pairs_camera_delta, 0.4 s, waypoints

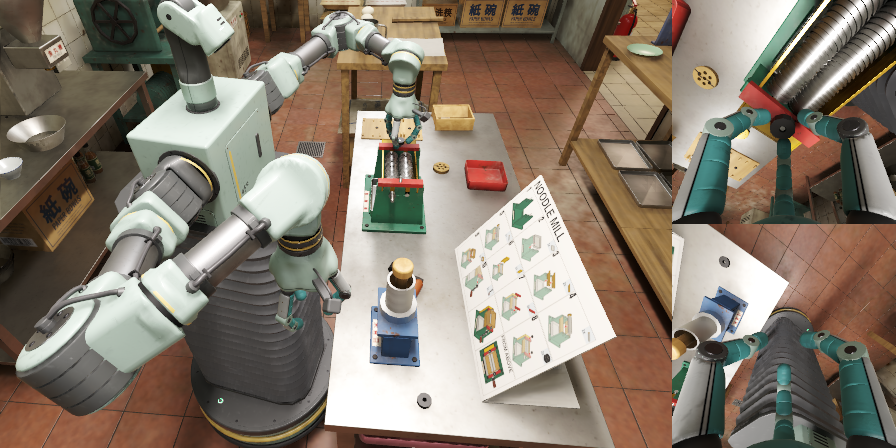R -43 130 650, 3 72 69, -100 -1 5, 42, tips 0 -29 146, 25 15 147, -25 15 146. L 187 -249 1229, 3 72 69, -41 64 -65, 37, tips 0 26 146, 23 -13 146, -23 -13 146. Base. Camera 853, -3 -72 -69

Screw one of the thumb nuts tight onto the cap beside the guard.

R: position x=+0 y=+0 z=+0 grip=-1 thumb thumb_x=+0 thumb_y=-1 thumb_z=+0 index index_x=+0 index_y=+0 index_z=+0 middle middle_x=+0 middle_y=+0 middle_z=+0 | L: position x=+0 y=+0 z=+1 rotation rx=-1.6 ry=-47.7 rz=-45.7 grip=-1 thumb thumb_x=+0 thumb_y=+0 thumb_z=+0 index index_x=+0 index_y=+0 index_z=+0 middle middle_x=+0 middle_y=+0 middle_z=+0 | base forward=+0 left=+0 turn_left=+0.0
